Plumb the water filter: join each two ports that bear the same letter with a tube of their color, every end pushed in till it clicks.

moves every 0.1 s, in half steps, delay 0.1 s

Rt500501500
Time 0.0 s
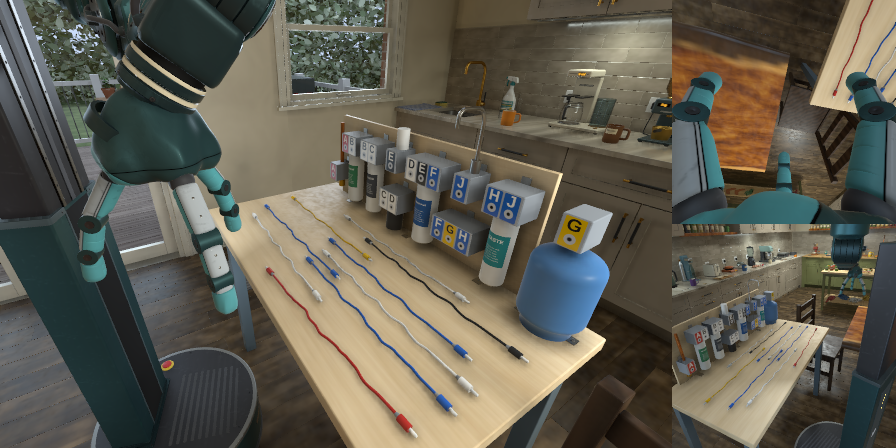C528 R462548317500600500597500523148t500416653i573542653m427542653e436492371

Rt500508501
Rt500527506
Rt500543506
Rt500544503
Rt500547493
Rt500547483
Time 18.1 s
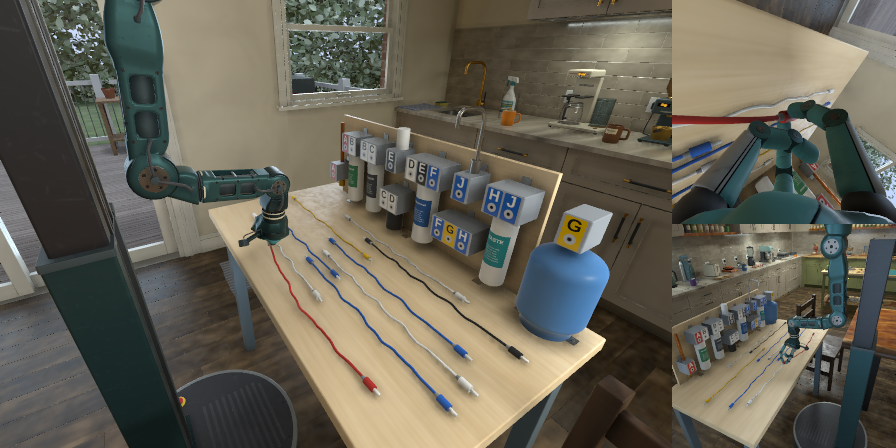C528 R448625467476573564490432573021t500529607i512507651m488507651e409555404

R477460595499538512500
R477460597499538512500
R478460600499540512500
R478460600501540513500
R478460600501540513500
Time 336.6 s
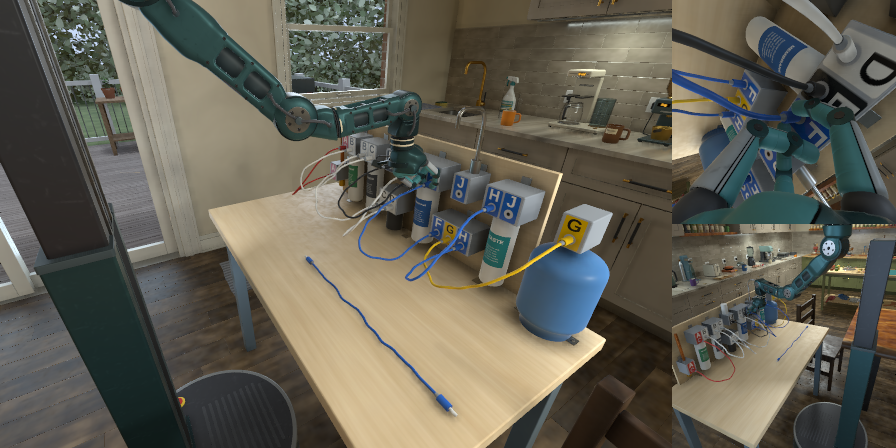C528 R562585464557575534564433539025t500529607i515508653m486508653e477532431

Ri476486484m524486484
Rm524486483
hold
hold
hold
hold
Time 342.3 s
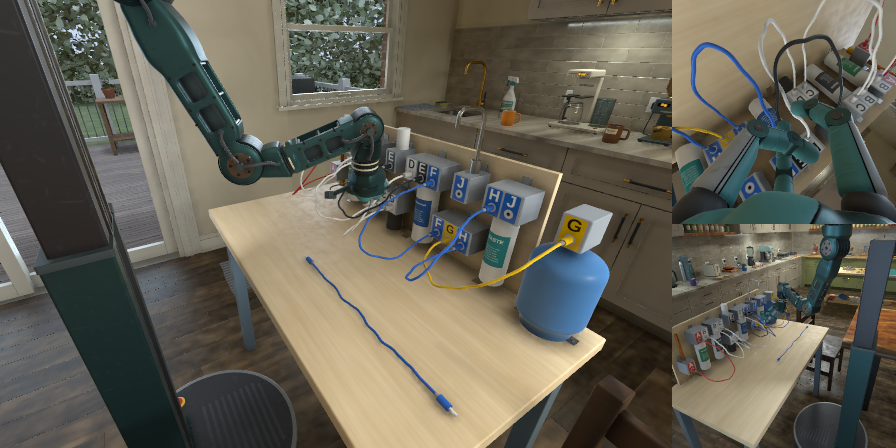C528 R518591450511570571509429569027t500529607i516509653m484509653e449553415

R426560497500462500500
R430566500498460499500
R433572505498460501500
R436578508498462501500
R438580509498462499500
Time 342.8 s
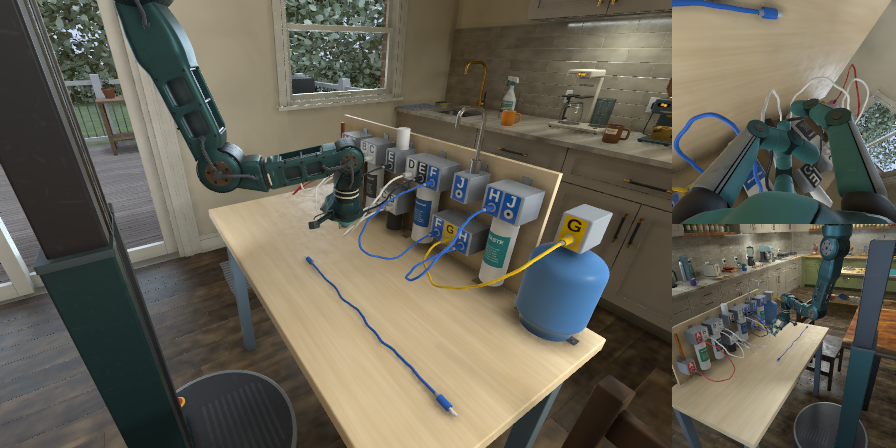C528 R499609450486571569485429569027t500529607i516509653m484509653e439556414

R440580509498462499500
R444576510498464499500
R452566510498468499500
R463552507498476499500
R474538506498484499500
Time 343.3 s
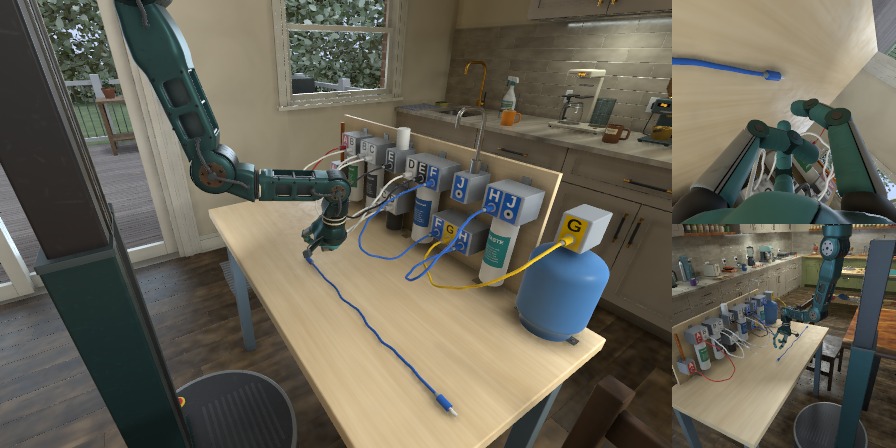C528 R485627452466571561465430562027t500529607i516509653m484509653e436556415

R485522502498492499500
hold
R498502499
R500500500
R500500500500498500500
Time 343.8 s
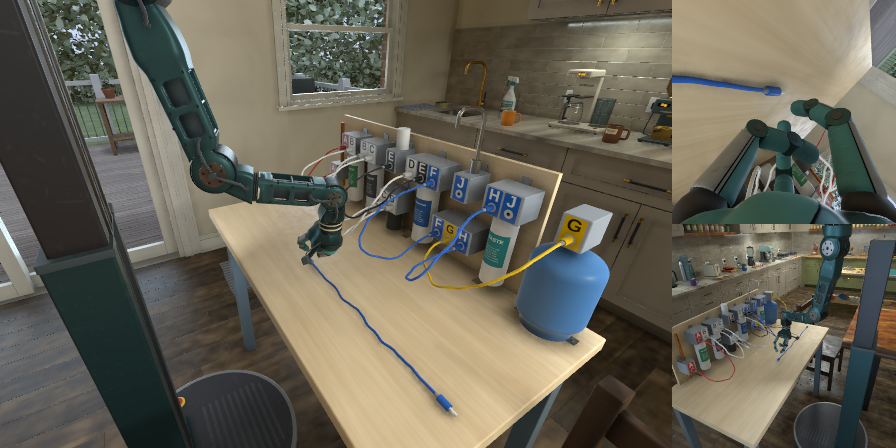C528 R483630452464572559463430562027t500529607i516509653m484509653e435556415

hold
hold
R498520508
R495542513
R492552514
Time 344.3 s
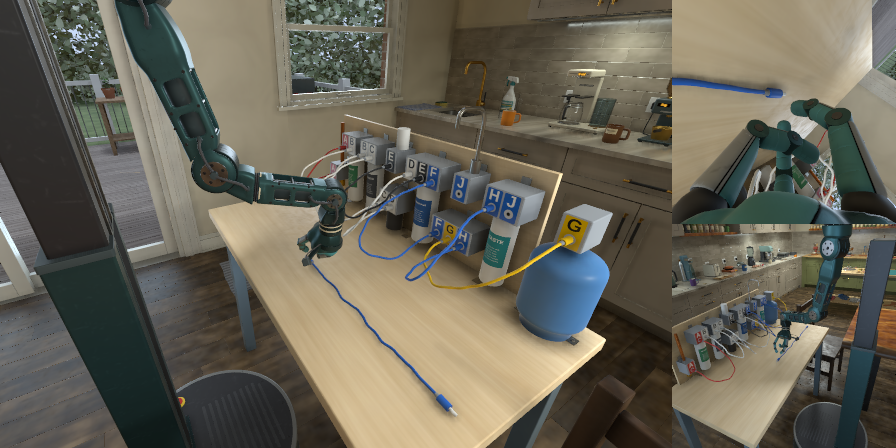C528 R482634453463572559462430561027t500529607i516509653m484509653e437556416

R495550511
R496542507
R499532504
R498518499
R500506500
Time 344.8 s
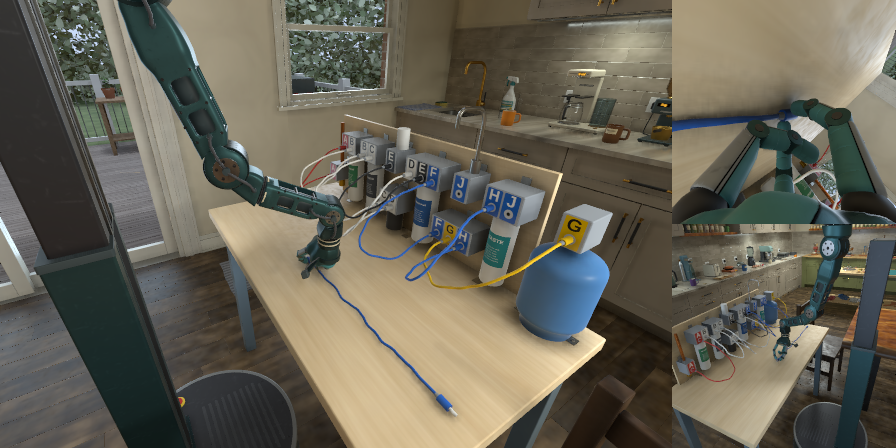C528 R481644455463572559462430561027t500529607i516509653m484509653e442555418

hold
Ri499499499
R500500500500498500500i491495499m509495500
Ri479488488m521488489
Ri481489489
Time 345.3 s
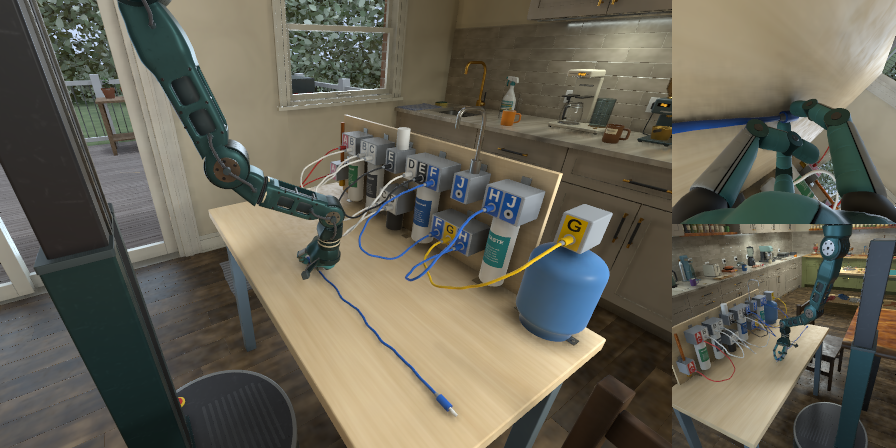C528 R482643455463572559462430561023t500529607i513507653m486508654e442555418

Rm518489487
Ri485491490m518489488
hold
Ri485492491m517489489
Rm517488489
Rm517488489
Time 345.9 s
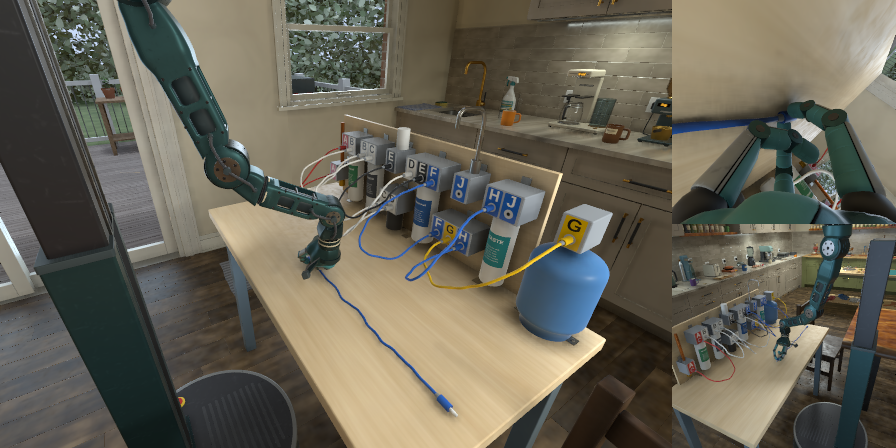C528 R481643455463572559462430560022t500529607i512507652m487508653e442555418

Ri485492491m517488488
hold
hold
R501472496498502499500
R504440491501506498500
R516416477503518497500
